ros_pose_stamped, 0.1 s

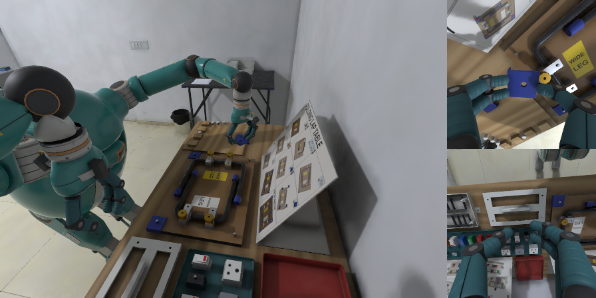R 409 -346 238, 1 0 -100, 1 100 0, 28, tips 0 -23 146, 12 22 146, -12 22 147. L 602 178 101, -1 0 -100, -69 -72 1, 40, tips 0 31 130, 12 -26 131, -12 -26 131. Base. Camera 694 -573 563, -18 82 -55, 98 19 -4
right_pose: {position: {x: 0.4089, y: -0.3463, z: 0.2382}, orientation: {x: 0.007, y: 1.000, z: 0.000, w: 0.003}}
right_gripper: {position: 0.0281}
right_thumb: {thumb_x: 0.0000, thumb_y: -0.0233, thumb_z: 0.1458}
right_index: {index_x: 0.0115, index_y: 0.0219, index_z: 0.1464}
right_middle: {middle_x: -0.0115, middle_y: 0.0218, middle_z: 0.1468}
left_pose: {position: {x: 0.6017, y: 0.1784, z: 0.1014}, orientation: {x: 0.928, y: -0.372, z: -0.004, w: 0.002}}
left_gripper: {position: 0.0401}
left_thumb: {thumb_x: 0.0000, thumb_y: 0.0310, thumb_z: 0.1300}
left_index: {index_x: 0.0115, index_y: -0.0262, index_z: 0.1312}
left_middle: {middle_x: -0.0115, middle_y: -0.0262, middle_z: 0.1311}
base: {forward: 0.0000, left: 0.0000, turn_left: 0.000}

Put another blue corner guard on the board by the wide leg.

right_index: {index_x: 0.0115, index_y: 0.0223, index_z: 0.1463}
right_middle: {middle_x: -0.0115, middle_y: 0.0218, middle_z: 0.1469}
left_pose: {position: {x: 0.6182, y: 0.1712, z: 0.1012}, orientation: {x: 0.844, y: -0.537, z: -0.001, w: 0.002}}
left_gripper: {position: 0.0254}
left_thumb: {thumb_x: 0.0000, thumb_y: 0.0216, thumb_z: 0.1259}
left_index: {index_x: 0.0115, index_y: -0.0187, index_z: 0.1285}
left_middle: {middle_x: -0.0115, middle_y: -0.0182, middle_z: 0.1281}
base: {forward: 0.0002, left: 0.0001, turn_left: 0.000}
